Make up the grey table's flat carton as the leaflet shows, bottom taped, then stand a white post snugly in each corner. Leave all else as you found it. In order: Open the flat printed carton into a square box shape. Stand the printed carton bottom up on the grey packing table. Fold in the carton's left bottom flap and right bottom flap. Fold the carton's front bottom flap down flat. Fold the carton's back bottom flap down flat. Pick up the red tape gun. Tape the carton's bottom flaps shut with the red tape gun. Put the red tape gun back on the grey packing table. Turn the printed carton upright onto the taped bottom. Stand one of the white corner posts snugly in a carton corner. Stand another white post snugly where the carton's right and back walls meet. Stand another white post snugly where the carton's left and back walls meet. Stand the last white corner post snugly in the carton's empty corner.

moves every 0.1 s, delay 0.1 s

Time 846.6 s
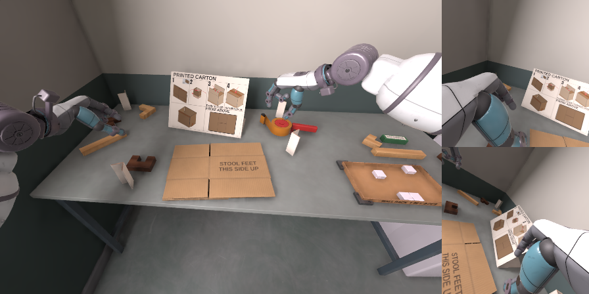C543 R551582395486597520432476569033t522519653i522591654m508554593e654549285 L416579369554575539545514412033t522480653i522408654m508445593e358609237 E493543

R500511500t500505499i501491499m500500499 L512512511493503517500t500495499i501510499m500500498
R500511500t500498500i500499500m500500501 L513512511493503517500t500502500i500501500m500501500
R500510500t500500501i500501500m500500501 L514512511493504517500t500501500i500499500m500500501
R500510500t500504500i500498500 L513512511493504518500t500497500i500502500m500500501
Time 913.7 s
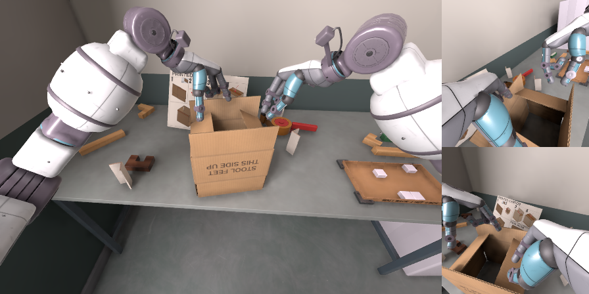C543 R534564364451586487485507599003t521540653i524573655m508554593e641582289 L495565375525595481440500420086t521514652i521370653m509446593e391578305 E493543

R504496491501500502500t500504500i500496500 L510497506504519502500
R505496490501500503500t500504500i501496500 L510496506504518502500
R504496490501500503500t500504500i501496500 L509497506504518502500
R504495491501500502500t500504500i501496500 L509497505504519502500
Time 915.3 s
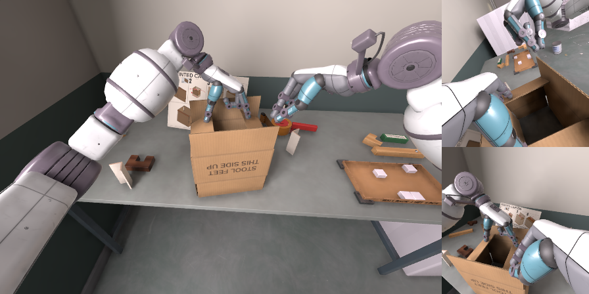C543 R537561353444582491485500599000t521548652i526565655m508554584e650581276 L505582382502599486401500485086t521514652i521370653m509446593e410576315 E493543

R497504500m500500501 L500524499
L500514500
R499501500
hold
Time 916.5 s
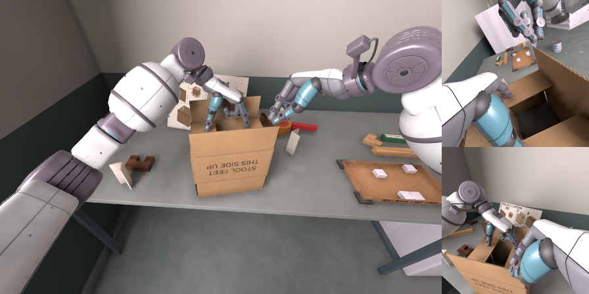C543 R536563353443582491485500599000t521548652i526565655m508554585e650582276 L505589382502599486401500485085t522514652i522371653m509446593e410581313 E493543

R499517503 Li500502500
R499514503 Lt500499500i500503501
R499509508503500501500 Lt500498500i500505501
R498506514505500501500 Lt500496501i500507502
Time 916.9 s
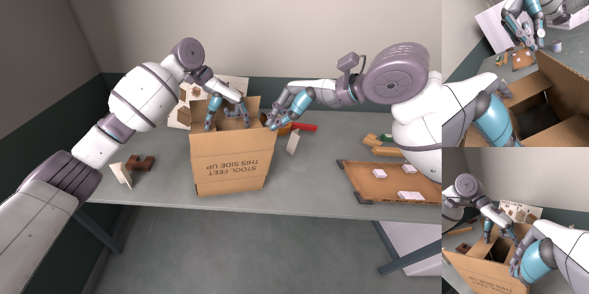C543 R535569354443582492485500599000t522549652i526564655m508554585e650585274 L505589382502599486401500485086t522514651i522371653m509446593e410581313 E493543

R497507518506500501500t499505499i500496499m500500502 Lt500495501i500507502
R497509520506500500500i500495499m500500503 Lt501495501i500507502
R496511520506500501500 Li500507502
R496514520506500501500 Li500507502
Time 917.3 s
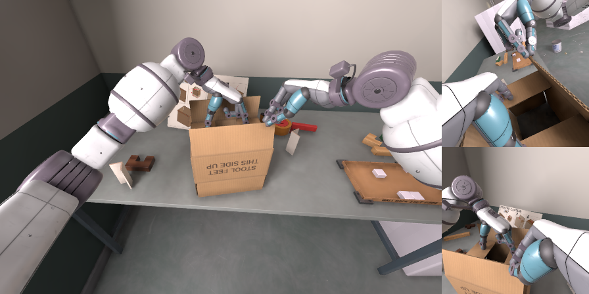C543 R534570362442582499485491598000t523550652i526564655m508554587e648588275 L505589382502599486401500485079t521511651i522377654m509446593e410581313 E493543

R497517518506501501500
R497519516507501501500
R497520514507500501500 Li501503500
R497522512507500500500 L499499501
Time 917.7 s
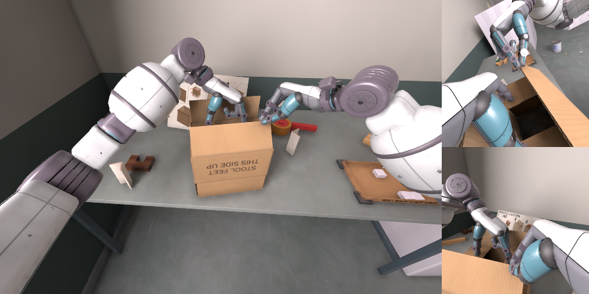C543 R533576370441580507485480597000t523551652i525565655m508554588e645595273 L505589382502599486401500485075t523509652i522382656m509446593e410581313 E493543

R498523510507500501500 L499493503i500501500
R498523508507500501500t499504500i501493498m500500501 L498487503t499503500
R499523505507500501500t500505499i501492497 L499482502t499505500i499497500
R499521503506500501500t500506499i501490497m501500500 L500481502i499490498
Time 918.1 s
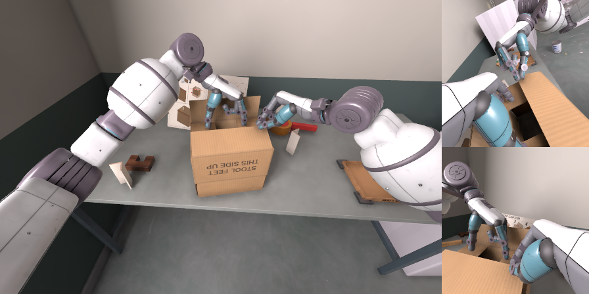C543 R533583373440579514485472595000t522551652i525565655m508554588e644599269 L504586382502599486401500485076t522511652i522382656m509446593e410579313 E493543

R499515502504500501500t500508498i502488496m500500499 L500487501i500490498
Rt500508498i502487496 Li500493498
R500503501t500509497i502486495m500500499 Li500497499
Rm500500499
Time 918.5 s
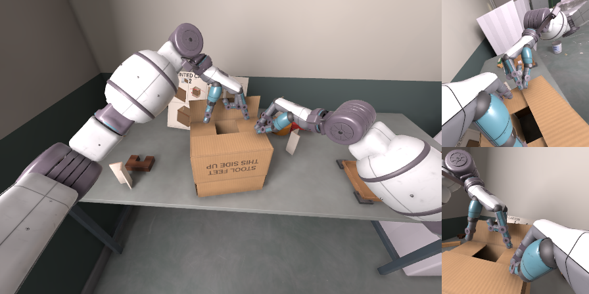C543 R532588374439577517485467593000t522552653i525566656m508554588e643603265 L504581383502599486401500485084t521514652i522372653m509446593e410576315 E493543

Rt500506498i502490497m500500496
Rt500500499i501496499
Rm500500497 L498499496504500500500t500492501i500503501
L494498488511499501500t500490502i500507502
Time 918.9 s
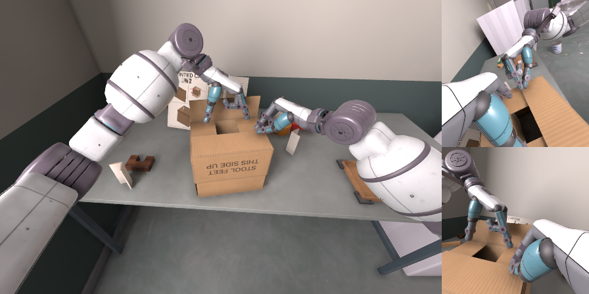C543 R532588373439577518486467593000t522551652i525567656m508554584e643602265 L504581382502599487401500485085t521513652i522371653m509446593e410576315 E493543

Rt499500500i501496499m500500501 L491496481517499501500t500492501i500510502e469507484
Rt500513495i503484494m500500502 L490495478519499501500t500494501i500504501
Rm500501499 L490495479519499501500t500483502i500513503m500500497
Rt500505498i501492497m500500496 L492498480518499501500t500499500i500501500m499500500
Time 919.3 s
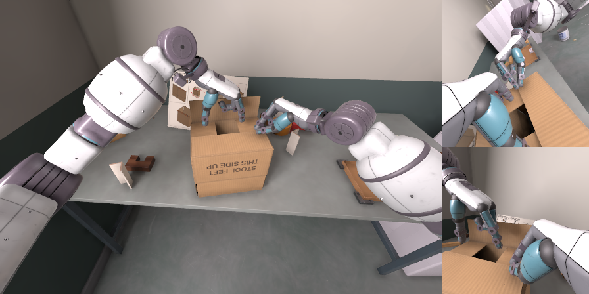C543 R533588374439577518485467593000t522551652i527565655m508554585e643603265 L501580376500599511401502483069t522502654i522379655m509446593e400579309 E493543

Rt499498500i499499500m500500496 L494499481518499502500t500498500i500504500
Rm500500499 L495499481518499502500t501489501i501513501m500500498
Rm500500502 L496500481518499501500t501473500i502524500m501500496
Rt500511495i503485494m500500503 L497501481518499501500t501475500i501520499
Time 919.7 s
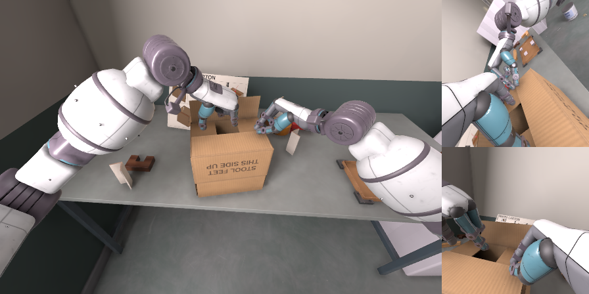C543 R532588374439577517486467593000t522551651i526567656m509555581e643603265 L498579369497593537402504482049t522491655i522397659m508446591e389583301 E493543

Rt502519491i505476489 L499502481518499501500t499517498i498478496m500500503
Rt501517492i503480491m500501498 L501502481518498502500t499526498i498473497
Rt501509496i504489496m500500496 L501504482518498502500t499492498i500510497
Rt499501499i500497499m500500496 L502505483518499501500t500480499i501523499
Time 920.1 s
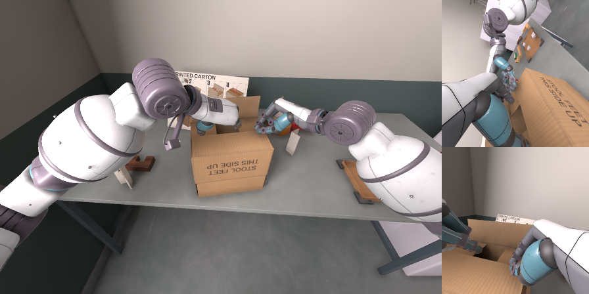C543 R532588374439577517485467593000t523553650i533563655m508555582e643603265 L497578362494580560402507481059t521496654i521386656m509446592e383588294 E493543

Rt498493502i491505502m500500497 L502507485516499501500t500485499i500515499
Rt499486503i495507502m500500513 L501511488512499501500t500502499i499497499
Rt500488502 L501515492508500501500t500508499i499491499
Rt499490502i499501500m500500511 L501519497t500510500i500490500
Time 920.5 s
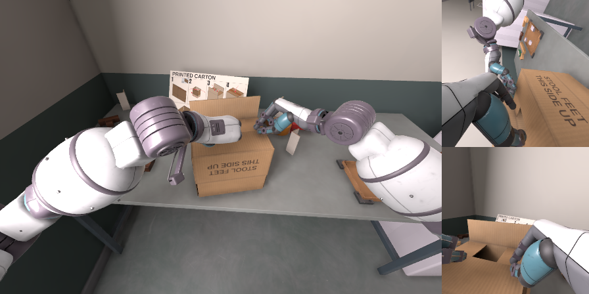C543 R532588374439577518486467593000t521549650i526569656m509554586e643603265 L498581357492566575402509481033t521479653i521405655m509446592e380595287 E493543

R500498500i500499500 L501520499t500511500i500489500
R500493500t499493502i500498499 L500518500500500500500t500512500i500489500
R500481500t500494502i500498499 L500513500t500512500i500489500
R500467500t501500500i501491497 Lt504515500i500489500
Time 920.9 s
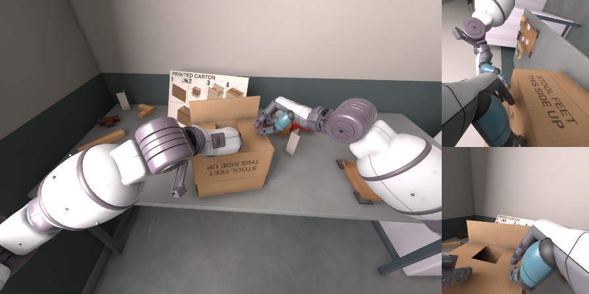C543 R532586374439577517486468593000t520542651i526568656m509554593e643602265 L498588356491564577402509482051t517490653i521391655m509446592e379600282 E493543

R500463504497500499500t502516495i503478492m500500497 L499505501t507515500
R499470510492500498500t504529488i506467484m500499496 Lt509512500
R499478515487500498500t504529487i504471483m500500496 Lt510510500i500498500
R499484518483500498500t503522491i501479488m500500496 Lt511507500
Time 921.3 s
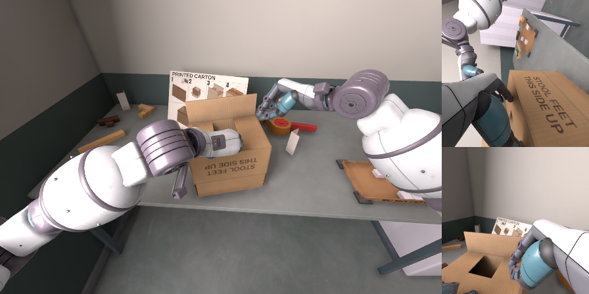C543 R532573376440579512485475596000t520546650i528557653m509554589e642596275 L498589356491563577402508482069t516503653i521383655m509446592e379601282 E493543

R499487519482500497500t504514494i503485492m500500496 Lt509503500
R498488520481500497500t504507497i503492496m500500496 Lt506493502i501506501m500500499
R498488520481500497500t503500500i502499500m500500496 Lt505485502i501514501m500500496
R499489520482500497500t502493502i500506503m500500496 Lt506478502i502521501
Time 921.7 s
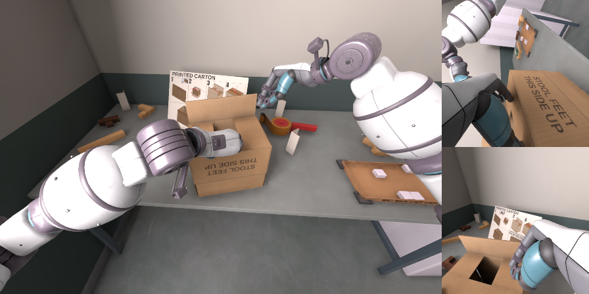C543 R532567383443582490485501599000t519546649i528558653m509554584e636588291 L498589356491563577402508482066t516502653i521385655m509446592e379600282 E493543

R499489520482500496500t501493502i498507503m500500496 Lt506484501i501514501m500500496
R498490520483500496500m500501498 Lt507510499i499486499m500500504
R495491519487500497500t502511497i502488495m500501502 Lt509517498
R496496513t504526490i505473486 Lt510519498
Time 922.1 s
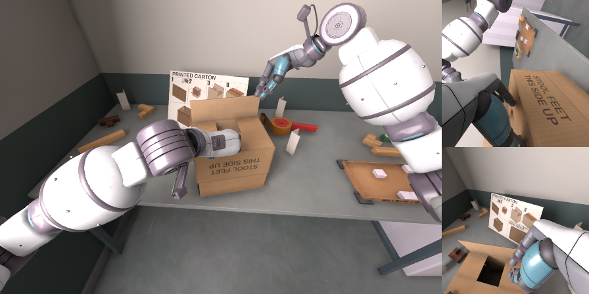C543 R531563390447579469485527595000t520540651i527563655m509555580e626580306 L498589356491563577402508481054t515493654i521390656m509446591e379600281 E493543

Rt505533486i506469482m500501500 Lt512513499
R500501500500501500500t504526489i505477486m500500496 Lt513510499i501498499
Rt504518493i505484491m500500497 Lt513508499
Rt504510496i504491495m500500497 Lt513505499i501498499
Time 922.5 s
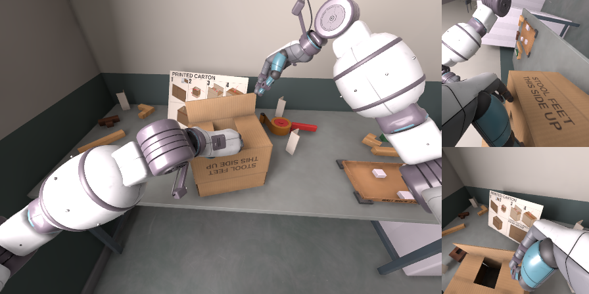C543 R530562392447578467485530594000t518546649i526557652m509555580e622578311 L498589356491563577402508482071t517506652i521383655m509446593e379600282 E493543

Rt503502499i503498499m500501497 L499501501500500500500t514504500
Rt502494502i501504502m500501497 Lt514502500i501498500
Rt500491502i496508503m500501499 Lt513501500
Rm500499503 Lt512499500
